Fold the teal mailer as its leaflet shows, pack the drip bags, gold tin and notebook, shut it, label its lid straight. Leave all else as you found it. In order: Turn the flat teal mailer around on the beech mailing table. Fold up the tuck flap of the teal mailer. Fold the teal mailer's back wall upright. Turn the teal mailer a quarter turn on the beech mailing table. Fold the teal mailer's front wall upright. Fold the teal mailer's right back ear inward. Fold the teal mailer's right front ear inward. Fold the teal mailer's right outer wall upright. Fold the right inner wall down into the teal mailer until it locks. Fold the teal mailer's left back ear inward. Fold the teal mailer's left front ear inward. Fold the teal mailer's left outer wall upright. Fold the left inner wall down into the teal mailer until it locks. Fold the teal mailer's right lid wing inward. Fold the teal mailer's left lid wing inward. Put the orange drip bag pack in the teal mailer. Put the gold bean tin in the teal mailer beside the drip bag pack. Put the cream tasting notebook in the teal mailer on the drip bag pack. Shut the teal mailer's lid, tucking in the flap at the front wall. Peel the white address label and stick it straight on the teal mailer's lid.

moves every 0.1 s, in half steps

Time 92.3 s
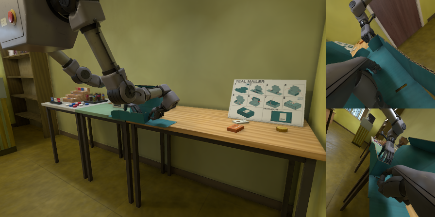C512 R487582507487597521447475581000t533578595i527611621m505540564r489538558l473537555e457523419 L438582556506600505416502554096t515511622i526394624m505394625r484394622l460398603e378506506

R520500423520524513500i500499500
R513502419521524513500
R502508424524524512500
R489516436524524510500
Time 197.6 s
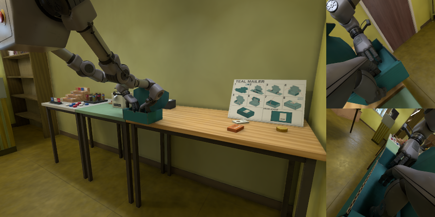C512 R468581533502600504424499565065t516508624i524588625m505588625r486588622l463589609e444504457 L438577559502600498420503560018t515466622i522433625m505432624r487432621l468436609e380497516

Lt501481493i499516496r500503499
L495510497t501480492i499516495m500508497
hold
Lt502477491i499518494m500509497l500501500
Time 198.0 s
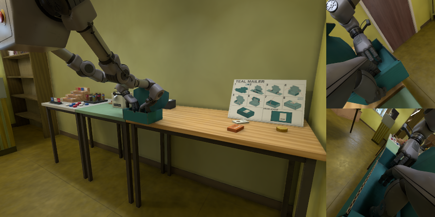C512 R468581533502600504424499565065t516508624i524588625m505588625r486588622l463589609e444504457 L438577560502600499420502560016t515465622i522434625m505434624r487434621l468436609e380497516

L497508495
Lt502477490r500502500l500501500
Lt502476489i499515495m500507498l500502500
Lt502476489i499514495
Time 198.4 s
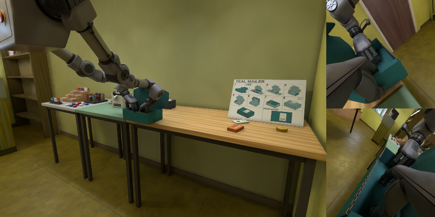C512 R467581533502600504424499565066t516507624i524587625m505588625r486588622l463589609e444504457 L437577560502600499420502560008t515461621i522439623m505438623r488436620l469437609e380497516

Li499515495m500506498r500502500
Lt503476489i499514495m500506498l500502500
Lt504475489i499515495m500507498r500502500
Lt504474488i499516494r500502500l500502500
Lm500508497r500502500l500502500
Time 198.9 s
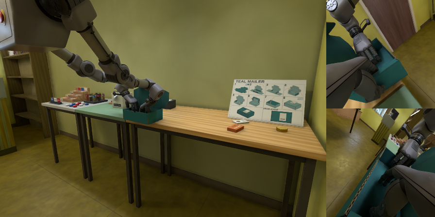C512 R468581533502600504424499565066t516506624i524587625m505588625r486588622l463589609e444504457 L437577560501600499420502560004t514459622i522441624m505440623r488439620l469439610e380497516

L502508492t504474487r500502500l500503499
L500510492i499516493r500502500l500503499
hold
L497512493r500503499l499502500
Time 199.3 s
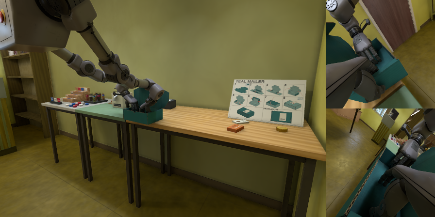C512 R468581533502600504424499565066t516506624i524587625m505588625r486588622l463589609e444504457 L437577560502600499420502560004t515460622i521442624m505441623r488440621l469440609e380496516

L497514493l499501500
L497516493l499502500
L496516493t505471484m500506498l500503499
L496516493
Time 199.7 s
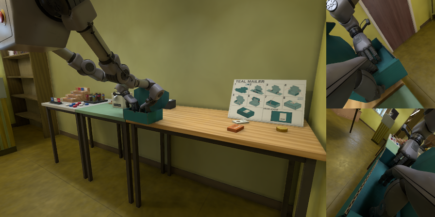C512 R468581533502600504424499565066t516507624i524587625m505588625r486588622l463589609e444504457 L438578560502600499420502560003t515459621i522441624m505440623r488440620l469440609e381495518

L494518492
Li499517493l500502500
hold
hold
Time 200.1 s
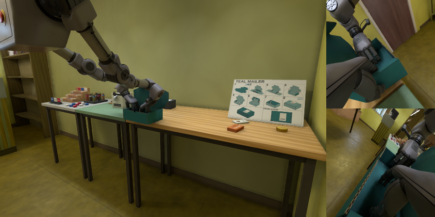C512 R468581533502600504424499565066t516507624i524587625m505588625r486588622l463589609e444504457 L438578561502600499420502560003t515458621i522441624m505440623r488439620l469439610e381494518

hold
hold
L496514491502498500500t502484493i499510497m500504499r500501500
L498512491504500499500t500498500i500501500m500501500r500501500l500501500
L500508492507500496500t500501500i500499500m500499500r500499500l500499500
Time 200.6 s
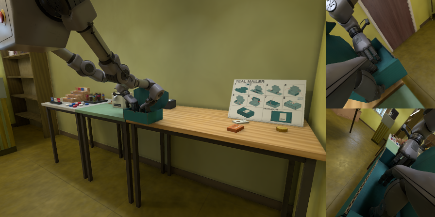C512 R468581533502600504424499565066t516507624i524587625m505588625r486588622l463589609e444504457 L438578561503600500421502561004t515459621i522440624m505440624r488439621l469440610e380496516

L502504492510500492500t500499500i500500499m500500499r500500499l500499500
L501500494515500487500t500498499i500500499m500499500r500499500
L503498497523502483500t500498499i500499500r500499500l500499500
L503500497528500478500t500498498i500498500m500498500l500498500
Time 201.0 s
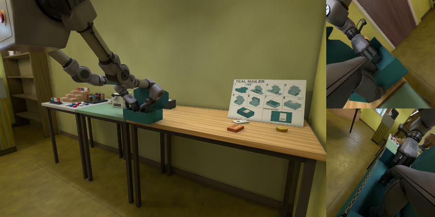C512 R468581533502600504424499565066t516507624i524587625m505588625r486588622l463589609e444504457 L439577561511599512421501561008t515463622i522439624m505439623r488439620l469439610e375507508

L503500497528500476500m500499500
L501502496528500476500i500500501m500501500
L502502499530500476500i500501500
L500502498530500478500t499496499
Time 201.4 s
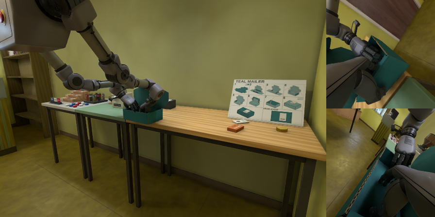C512 R468581533502600504424499565066t516507624i524587625m505588625r486588622l463589609e444504457 L440577562527591532421502562010t516464621i522438625m505439624r488438620l469437610e368516498

L500504498528500478500t499506503i500498501m500497502r500498501l500499500
L502504499528500476500t499507503i500497501l500498500
L500504498530500476500t499508503r500498501
L496506499527500480500t500504501
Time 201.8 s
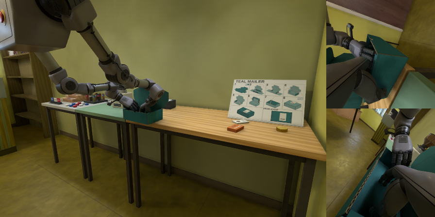C512 R468581533502600504424499565065t516507624i524588625m505588625r486588622l463589609e444504457 L441576564541576550422502562018t515470624i522437625m505436625r488436621l468435610e362521490

L496506499525500481500t500501500
L498506500520500484500
L497504497513500489500
L497502497507500496500
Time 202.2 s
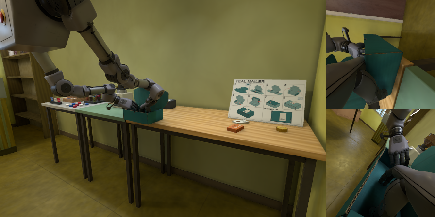C512 R468581533502600504424499565065t516507624i524588625m505588625r486588622l463589609e444504457 L442576564549563561422501562020t515471624i522436625m505436625r488436622l468435610e358523486

L497504497
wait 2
Lt500499500i500501500m500501500r500501500l500501500
Lt501496499
Lt500499500m500502500l501503500
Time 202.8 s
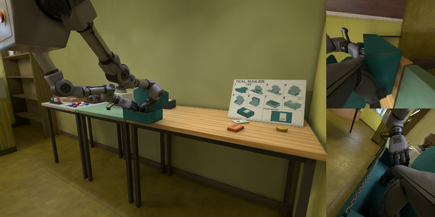C512 R468581533502600504424499565065t516507624i524588625m505588625r486588622l463589609e444504457 L442576565549562561421501562017t515469624i522437625m505437625r488437622l468436610e358523486

Li500499500m500501500r500502500
L495504495t500496499i500502499m500502499
Lt500500501i500500501m500501500r500501500
Lt500499500i500499500r500501500
Lt501495499i500502500m500502500
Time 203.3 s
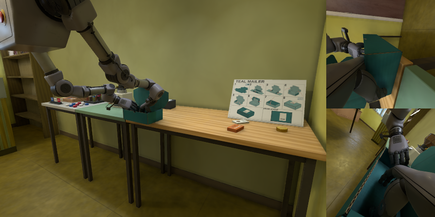C512 R468581533502600504424499565065t516507624i524588625m505588625r486588622l463589609e444504457 L442576564549562561421501562015t515468624i522437625m505439625r488438622l469438610e358523486

Lt500498500i500502500r500502500l500501500
L495504497t500498500i500504500m500503500r500503500l500502500
L495506497t500503501i500504500m500503500r500504500l501504500
Lt500501500i500501500m500499500
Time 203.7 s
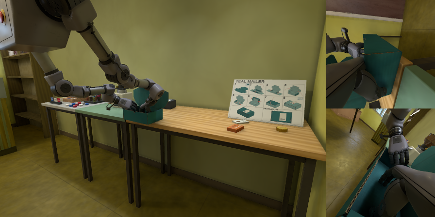C512 R468581533502600504424499565065t516507624i524588625m505588625r486588622l463589609e444504457 L442576565549562561421501562010t515466624i522441625m505442625r488442622l469441610e358523486

L493506494t501494498i500502499m500501499r500504500l501504500
Lt501487496i500505498m500503499
Lt501484495i499507498m500504499r500503499l500500499
Lr500504499l500501500
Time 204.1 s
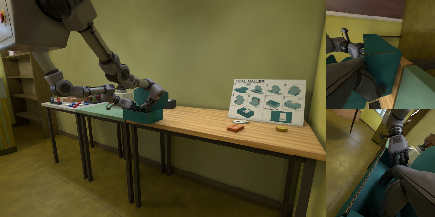C512 R468581533502600504424499565065t516507624i524588625m505588625r486588622l463589609e444504457 L441576564549562561421501562005t515463623i521443625m505442625r488443622l470443609e358523486

Lr500504498
Lm500503499l500502500
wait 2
Lt502487496r500503499
L493508496
L493510496
L493514496
L493518496
L493522496
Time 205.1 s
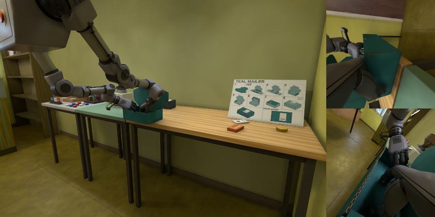C512 R468581533502600504424499565065t516507624i524588625m505588625r486588622l463589609e444504457 L441577565549562561421501562005t515463624i521443625m505442625r488443622l470444609e358523486

L491526496
L490530498
L490532498
L488534497
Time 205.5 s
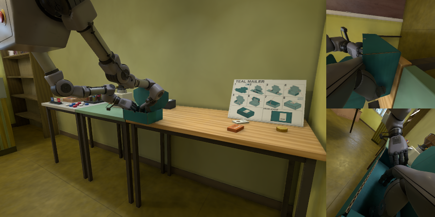C512 R468581533502600504424499565065t516507624i524588625m505588625r486588622l463589609e444504457 L442577565548563561421501561005t514463624i521443625m505442625r488443622l470444610e358523486

L488536497
L488538499
L486540499
L486542499
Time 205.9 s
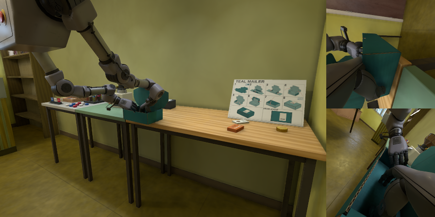C512 R468581533502600504424500565065t517508624i524588625m505588625r486588622l463589609e444504457 L442578565547564561421501561005t513463623i521443625m505442625r488443622l470443610e358523487

L484544496
hold
L484544496
L484544496
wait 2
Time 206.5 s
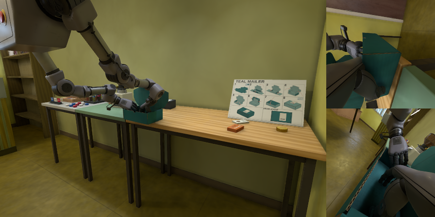C512 R468581533503600504424500565065t517508624i524589625m505588625r486588622l463589609e444504457 L442578565547565560420501561005t513462623i521443625m505442625r488442622l470443610e359523487

Lt505478490i499510495m500506497l500503499
L484540496t507466482i499517492m500510495r500506498l500504499
R490522483496500499500 L485536494t507465481i499518492
R491514486498502500500 L487530495508506494500m500510495l500503499
R494504490498506500500 L489526495
R497488495498510500500 L491522496
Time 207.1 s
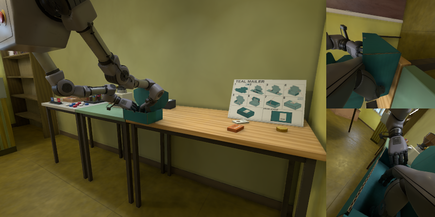C512 R468581532502600503426500567065t515508624i524589625m505588625r486588622l463589609e443505456 L441578565547565560421501561004t512461623i521443624m505442625r488442622l470442609e359523487

R500466500501510502500 L493516494
R500450500505508505500t500498501 L496512493
R502440499508506510500 L496512493
R503440495513502515500t500499500l500499500 L496510493
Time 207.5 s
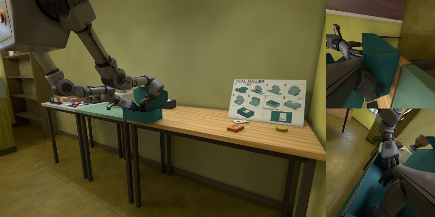C512 R468572533499600506430495571067t515506625i524588626m505588625r486588622l463589609e441509452 L441578565548564560421501562004t513461623i521443625m505443625r488443622l470443609e359523488

R508442492520500519500
R512448484523502524500t500499500m500498501r500498500l500499500 L497510495505502495500
R521454470520508521500t500503500i500497500m500497501r500496500l501497500 L500512500
R534458453513514515500t500505500i500499500m500499500r501494500l501495500 L503512505505500495500
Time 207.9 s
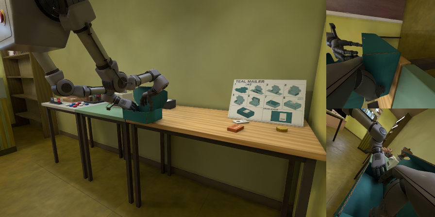C512 R470559531485597521434475571066t515505625i524587626m505586626r486587622l464587609e445513444 L441578565549564560422501562004t513461623i521443625m505443625r488443622l470443609e359522488

R546466437504520511500t501518499i499493500m500497499 L509510514505496495500
R554470430498524508500t500501500i500499500m500497500r500499500l500499500 L515510524505494495500
R548478437495526511500t499500500i500496500m500495500r500497500l501497500 L521510532505494495500
R535486449493526519500t500498500i500496499m500495500r500495500l501495500 L521510534505494495500
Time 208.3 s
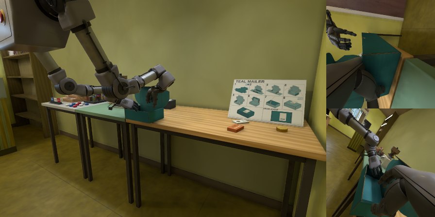C512 R480552518483595524448470580055t515513625i524583626m505583625r486583622l464583609e449519430 L444578570546564561420501560004t513462623i521443624m505443625r488443622l470443609e362520492

R522496466495524528500t500504500i500496500m500495500 L521510534507494496500
R513500479497522530500i500495500m500496500r500496500 L518510529507494496500
R506504483498522533500t500507499i500496500m500498500 L513510522
R503504486498520533500t501516497i499491499m500496499 L507510514507498496500
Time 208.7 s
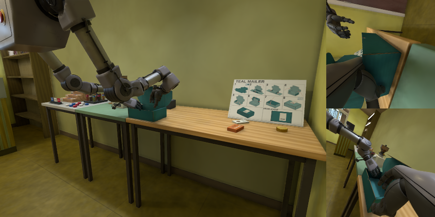C512 R483551512467591526470464588046t515517624i523577625m505578625r487577622l465578609e454521421 L448578576544565563418501557004t513461623i521443625m505443625r488443622l470443609e366516498

R506504485498520533500t500501500i500499500m500499500 L503510507507498496500
R506504485498522533500t500496501i500502500 Lt505473487i499514494m500508497r500505498l500502500
R504506484498522533500m500502501 Lt502490497i500505498m500503499r500502499l500501500
R504504484498520533500 Lt500501500i500499500m500499500r500499500l500499500
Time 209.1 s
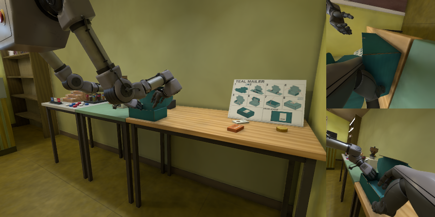C512 R483552510451581531493461592043t515518624i523577625m505576625r487577622l465578609e456521414 L448578577543565563417501556004t513462623i521443625m505442625r488443622l470443610e367515499

R506504485498520533500t500498500 L499510498
R504504484498522533500r500501500 L499510498t500499500m500500499r500501500l500500499
R502506484498522533500 L499510496505500495500r500501500
R504504484498522533500 L501508496t500501499i500498500m500498500r500498500l500498500
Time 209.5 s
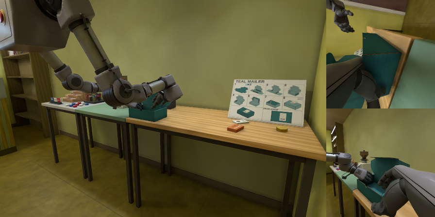C512 R484552507438568539516463591046t515517624i523577625m505577626r486577622l465578609e457522407 L449578577543564563417501556008t513464624i521442625m505442625r488442622l470442609e367515499

R504504484498520533500 L503506497t500506499i501494500m500494500r499492500l499493500
R504504482498520533500t500499500 L503502495t501503499i500497500m500497500r500495499l499496500
R502506482498522533500 L501490494502500499500t501505500i500495500m500496500r500495500l499495500
R502506484498522533500 L499474494500500502500t501504501i500496501m500497501r500498500l499496500
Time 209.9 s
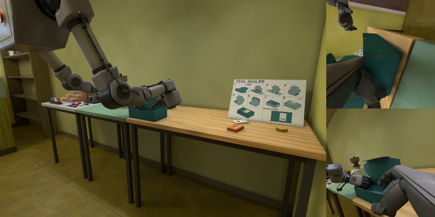C512 R484552504430553548538471588046t515516624i523577625m505577626r486578622l465578609e456522400 L449577576544564563417501556016t514468623i522438625m505437625r488436622l469437609e367516498

R501506486498522533500 L499454496493500504500t501507501i501492501m500493501r499494500l499493500
R503504486498522533500i500501500m500501500l500501500 L495440497486498509500t501503501i500496501m500496501r500498500l499497500
R501504486498520533500 L487436495479498511500t501505500i501495500m500495500r500495500l499495500
R501504486498520533500 L481442491476498513500t500501500i500499500m500499500r500499500l500499500
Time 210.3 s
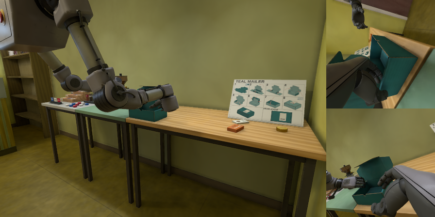C512 R485552501428537559557483580047t515516624i523578625m505578626r486578622l465579609e454523393 L447566575539572557417502555028t515474624i522431626m505432626r487432622l467431609e367517496

R501504486498520533500 L477452486473498510500t500505500i500495500m500495500r500496500l499496500
R501504486497520528500 L471466477470496507500t500502500i500498500m500498500r500499500l500499500
R500504490499514522500 L466478471468494505500t500505500i500495500m500495500r500496500l499496500
R497502493501510515500 L464482469469494503500t500502500i500499500m500499500r500498500l500498500
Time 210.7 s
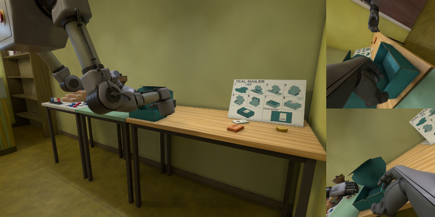C512 R485552499430523568569497572047t515516624i523578625m505578626r486578622l465579609e451524388 L441558570533585541415508552035t515478624i523427626m505428625r487429622l467428609e365518496

L464484469469494503500t500505500i500495500m500496500r500495500l499495500
R500502498500502502500 L464488469469494503500t500502501i500498500m500498500r500498500l500498500
L464486469469494503500t500505501i500495500m500495500r500495500l499495500
R500500500 L464486469466494504500t500501500i500499500m500498500r500499500l500499500
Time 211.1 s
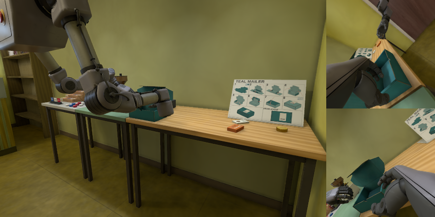C512 R485552499431521569571500570047t515516624i523578625m505578626r486578622l465579609e450524387 L433555562530593523412517545043t515482625i523423626m505424626r487425622l466424609e359520496

L464486469466494504500t500504500i500496500m500496500r500496500l499496500
L464486471469494503500t500500499i500499500m500499500r500499500l500499500
L466488471471494501500t500504500i500496500m500496500r500496500l499496500
L469488474473494502500t500501500i500499500m500499500r500499500l500499500
